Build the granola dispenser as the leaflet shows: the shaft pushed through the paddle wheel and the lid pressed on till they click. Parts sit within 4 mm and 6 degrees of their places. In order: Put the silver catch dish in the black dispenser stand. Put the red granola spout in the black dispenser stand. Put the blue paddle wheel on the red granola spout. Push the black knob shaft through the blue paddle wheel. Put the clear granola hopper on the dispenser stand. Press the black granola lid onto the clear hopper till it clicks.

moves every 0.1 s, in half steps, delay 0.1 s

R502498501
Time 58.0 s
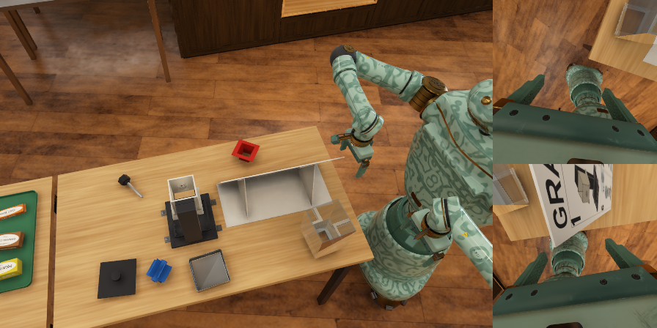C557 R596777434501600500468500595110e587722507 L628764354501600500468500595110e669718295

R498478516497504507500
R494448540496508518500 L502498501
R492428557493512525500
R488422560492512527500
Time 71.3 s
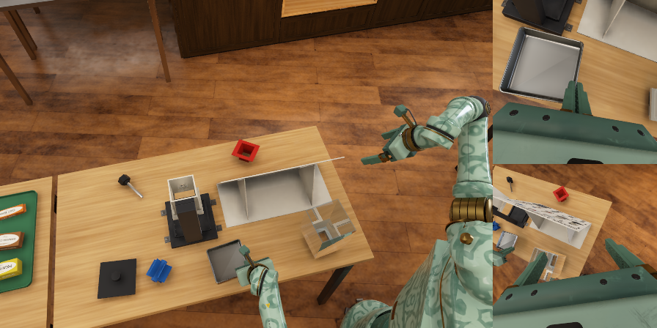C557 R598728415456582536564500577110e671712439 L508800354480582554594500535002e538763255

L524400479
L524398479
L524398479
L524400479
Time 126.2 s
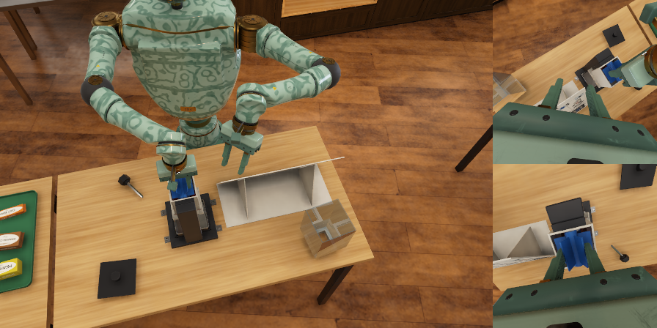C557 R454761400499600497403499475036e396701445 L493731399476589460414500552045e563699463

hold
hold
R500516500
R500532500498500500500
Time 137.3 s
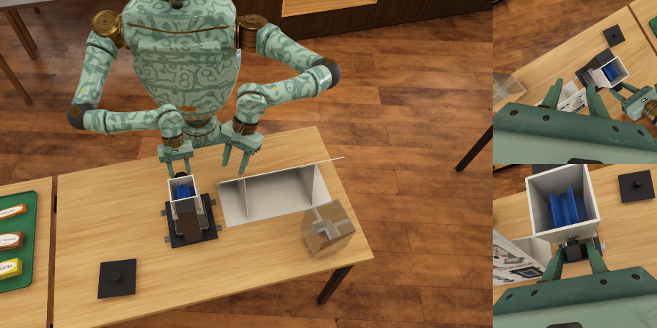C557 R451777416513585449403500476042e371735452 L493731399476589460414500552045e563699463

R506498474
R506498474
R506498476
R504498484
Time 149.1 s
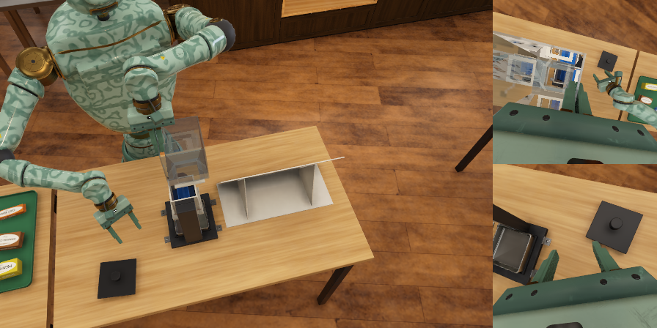C557 R407801377537585461428500431064e317737409 L441713399508594467403500476003e481675473

L484520484
L498514492
L502508497
hold
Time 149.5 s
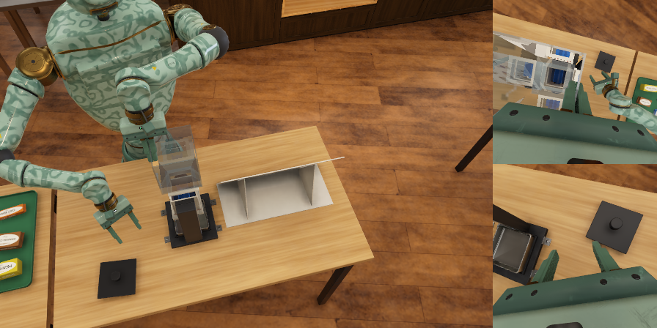C557 R408801377537585461428500431064e317737409 L439717396508594466403500476003e480677471

hold
hold
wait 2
L496506491509500496500
L491514481517500491500
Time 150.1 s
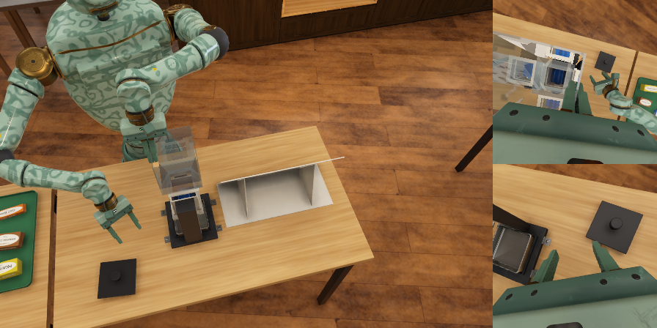C557 R407801377537585461428500431064e317737409 L439717396508594466403500476003e479677471

L486518476518500490500
L487518479515500490500
L493518489508500493500
L498518499
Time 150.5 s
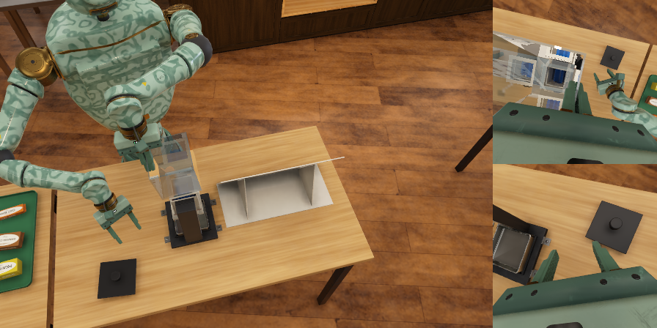C557 R407801376537585461428500431064e317737409 L437722391514597480403509477003e465680464

L502512501
L499504497
L493500489
L491500483
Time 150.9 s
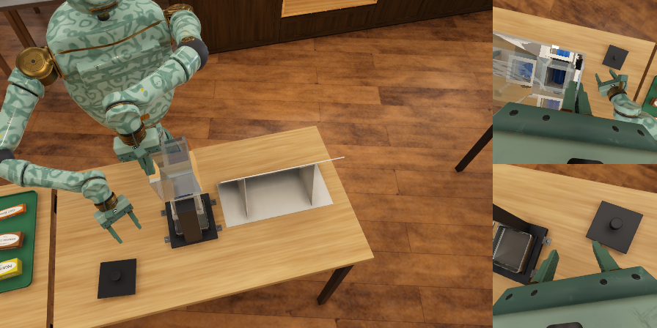C557 R408801377537585461428500431064e317737409 L437724390516597480403511477003e464681463

L499500497493500505500
L508500514483500509500
L515498522480500511500
L515498522482500510500
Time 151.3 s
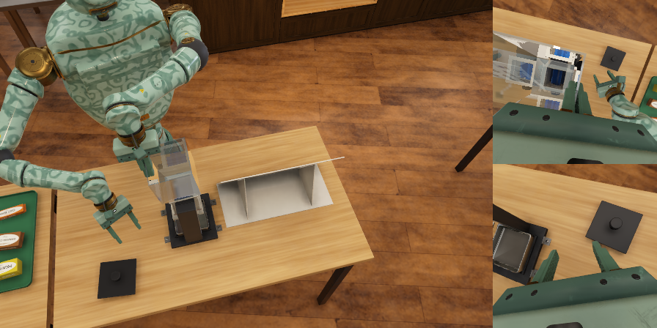C557 R407801377537585461428500431064e317737409 L437725391512596474403506476003e472682466

L510502518490500506500
L506506513
L502506508
hold
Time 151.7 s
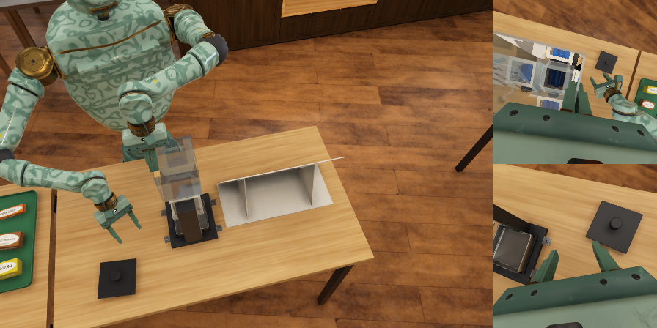C557 R407801377537585461428500431064e317737409 L439725394508594466403500476003e479682469

L502506504
hold
R500498500500500500495 L502508504503498502527
hold
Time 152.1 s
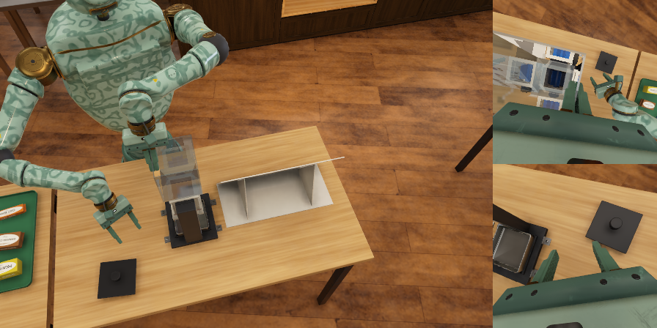C557 R407801377537585461428500431059e317737409 L439725394508594466403499476004e480682469

hold
hold
R495500497500502500500 L499494502
R475506471502508501500 L499466502
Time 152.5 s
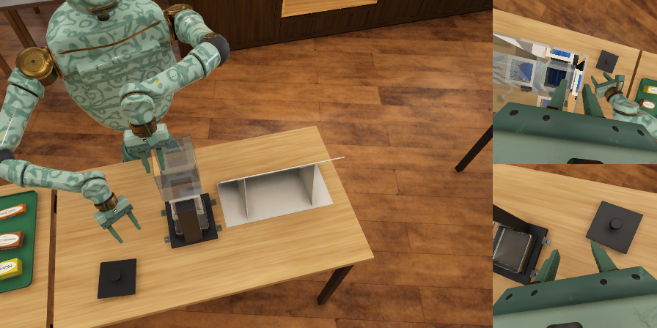C557 R407801376536585461427500431059e317737409 L439726394508594468403499475030e480682469

R455512442502516501500 L499440502
R445512428502520501500 L501428503
R444512430503522502500 L511428504
R453510442503518502500 L544442516
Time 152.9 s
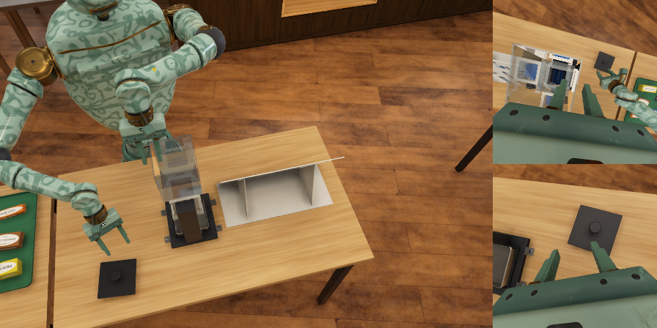C557 R396804362530586459418500442059e314736409 L440711395508594468403499475030e477675471

R467506458502512501500 L577460527
R480502475499508502500 L594474534
R489502487499506502500 L596486538
R494502494 L592500545
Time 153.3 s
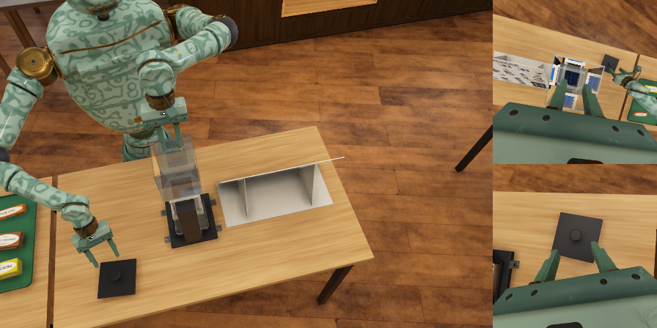C557 R391805355526587457414500448059e314736409 L459705401507594467403499475030e490673479

R497500498 L589514550
L584528554
L581540556
L575546558e562544557
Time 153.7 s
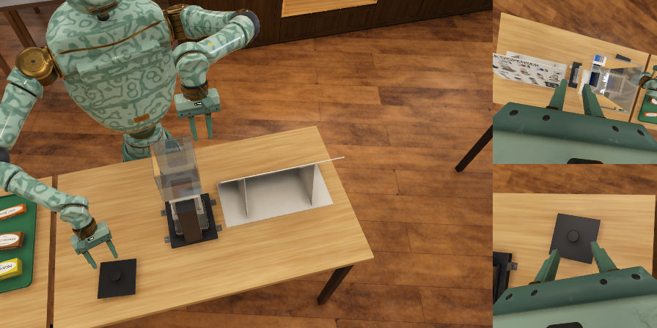C557 R390805355526587457414500449059e314736409 L478711412507594467403499475030e505679492

L569548556
L558544548
L544534540
L529522526
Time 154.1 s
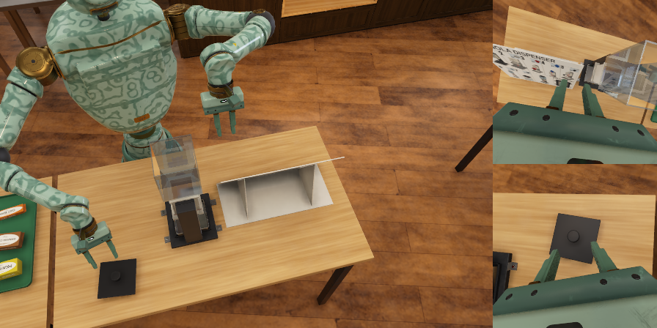C557 R390805355525587457414500449059e314736409 L490719422507594467403499475030e514686502

L517512515
L508506507
hold
hold
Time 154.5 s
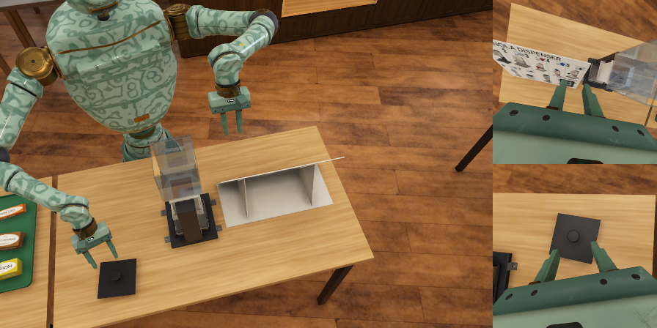C557 R390805355525587457414500449059e314736409 L493722425507594468403499475030e517689507

hold
R509518489 L499498502
R519540476500498500500
R519548472
R518544473498498499500
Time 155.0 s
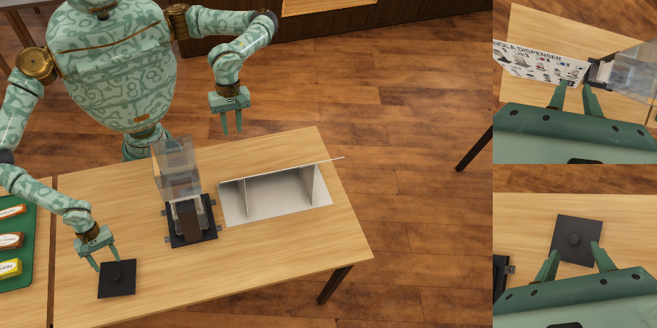C557 R393811352526587458415500448059e320739409 L493722425508594468403499475030e517689507

R514540476498498499500
R512534479
R509526484
R506520490
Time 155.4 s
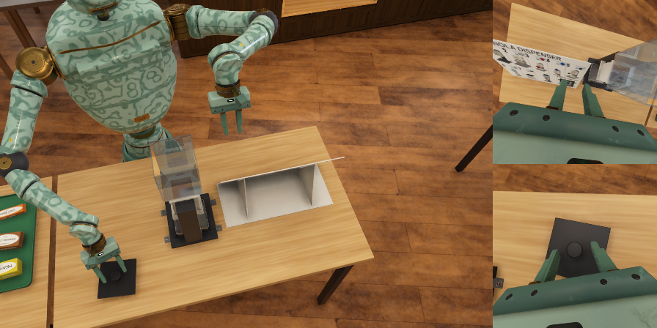C557 R396819347527587458415500447059e326742409 L493721425508594468403499475030e517689507

R503512495
R501506498
R501502498
hold
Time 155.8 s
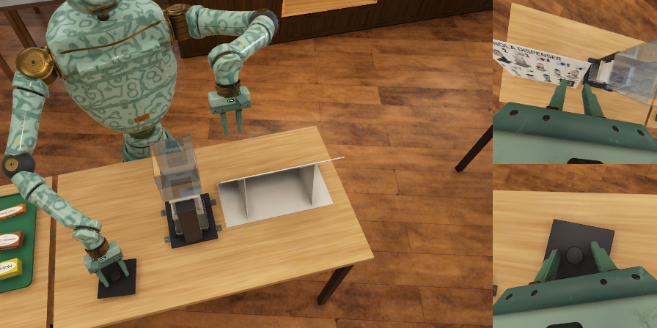C557 R397822345527587458415500447059e330744409 L493722425507594468403499475030e517689507

hold
hold
R499498502500500500460
R499498502500500500460
R499500502500500500460
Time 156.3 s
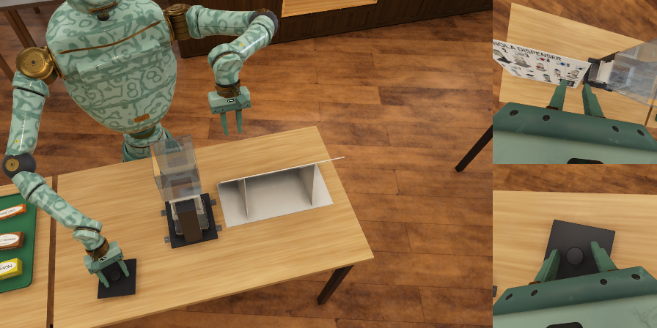C557 R397822345527587458415500447033e330744409 L493722425507594468403499475030e517689507

R500500500500500500490
R499482502500500500490e492486493
R501450503500500500490e479470488
R505420507
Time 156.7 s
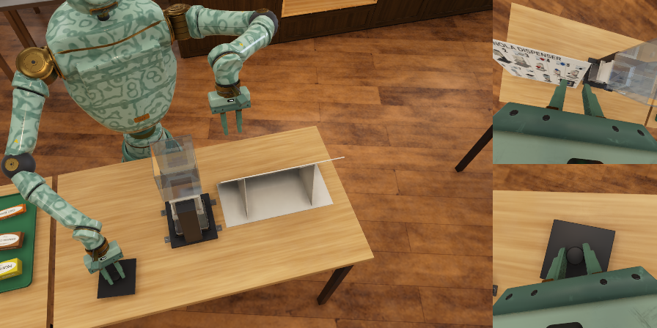C557 R397821346527587458415500447030e329743408 L493722425507594468403499475030e517689507

R512404516500498500500
R517398522
R518396524500498500500
R520396525500496500500
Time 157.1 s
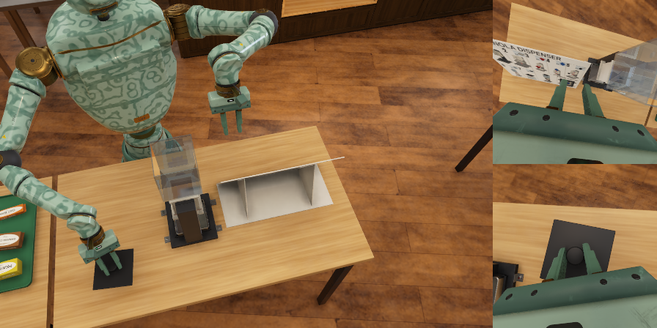C557 R400799349527586457416500446030e322733405 L493722425507594468403499475030e517689507

R522394527
R520394525502498501500e498452487
R520394525e503450488
R522394527500498500500e506452490
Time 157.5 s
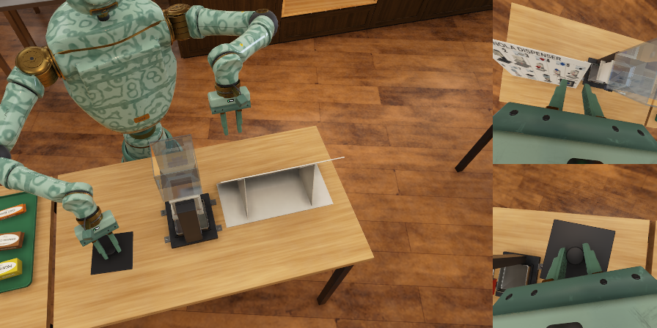C557 R403779354528586458417500445030e321726404 L493722425507594468403499475030e517689507

R522394527500498500500e511452490
R520394525500498500500
R522394527502496501500
R522394527
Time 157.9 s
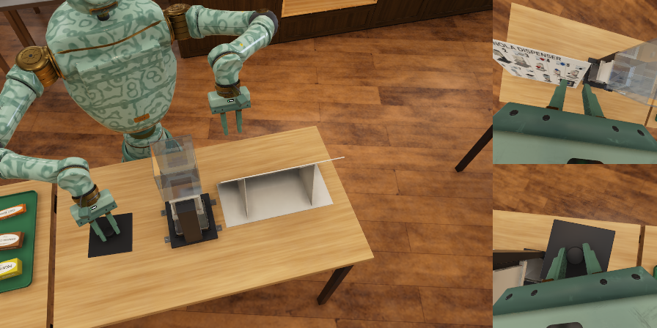C557 R408754359528586458418500443030e323712401 L493722425507594468403499475030e517689507

R520394525500498500500
R520394525
R520394525500498500500
R521394528500496500500
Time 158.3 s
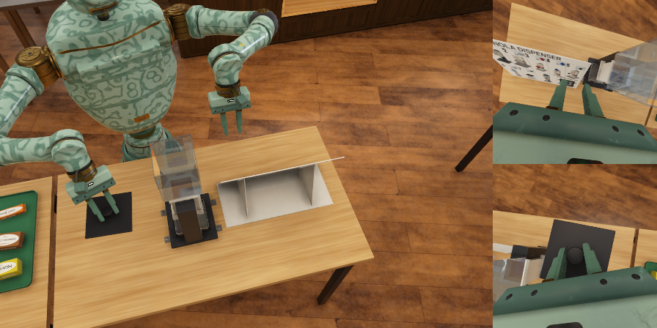C557 R412734364529586459418500442030e327704400 L493722425508594468403499475030e517689507

R522396529
R528400535500498500500
R535408543
R544428556500498500500
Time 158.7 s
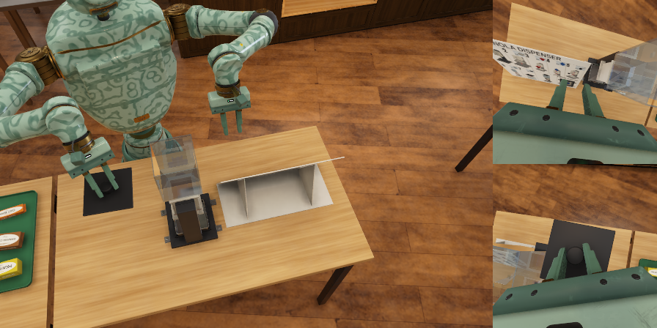C557 R419709372530587460420500440030e336686402 L493722425508594468403499475030e517689507

R556460570500496500500
R565486580
R568498582
R570504583501498498500
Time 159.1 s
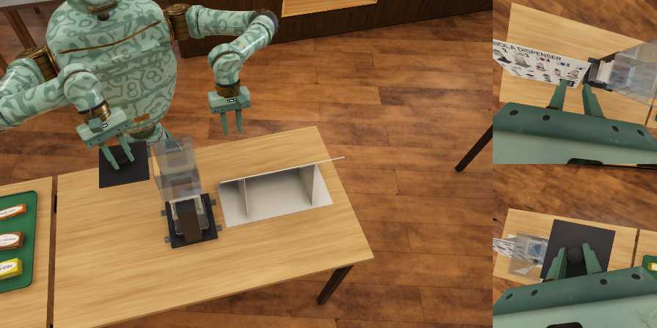C557 R431702387530587460421500439030e348678405 L493722425508594468403499475030e517689507

R568506582501496498500
R565506575
R563508567500498500500
R551510544
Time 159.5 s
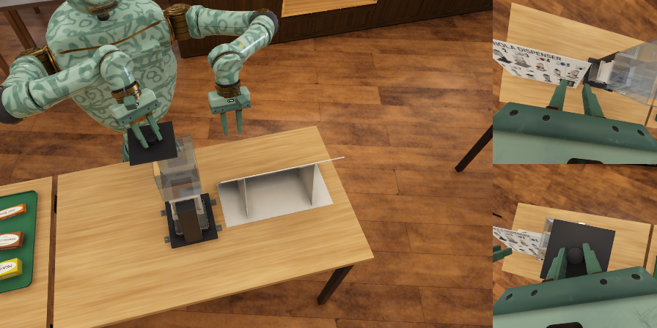C557 R445703402531587461422500438030e359674409 L493722425507594468403499475030e517689507

R533510508498498499500
R514508487
R504504486
R501500491
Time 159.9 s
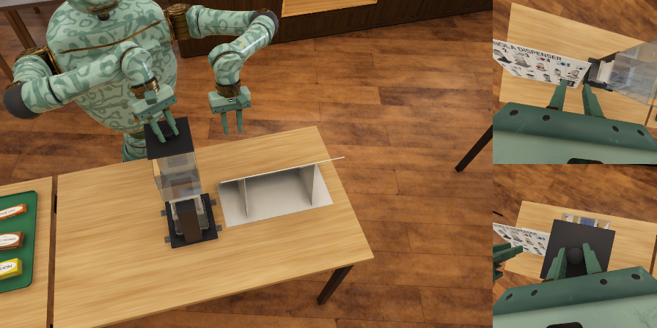C557 R453705406531586461422500437030e366675411 L493722425507594468403499475030e517689507

hold
hold
hold
hold
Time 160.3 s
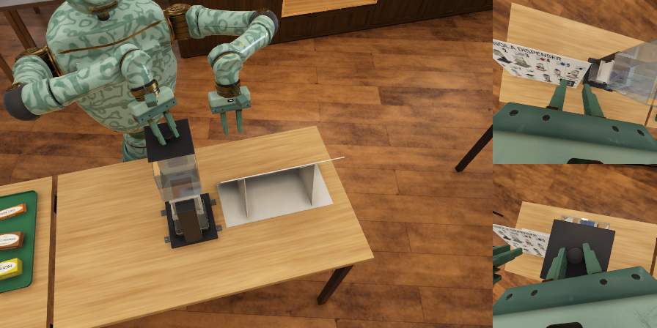C557 R453705405531586461422500437030e366675411 L493722425507594468403499475030e517689507

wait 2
R501504491504500505500
R505508480507502508500
R507510476506502510500
R506510478506502510500
